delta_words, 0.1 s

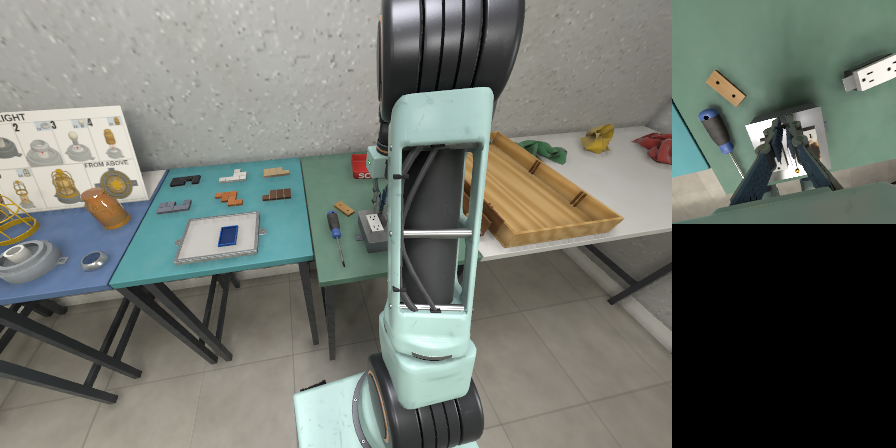R 131 478 544, 1 100 0, 98 -1 18, 8. Base. Camera 549, 0 71 70, 100 0 0

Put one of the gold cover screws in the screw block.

R up 5 close 8
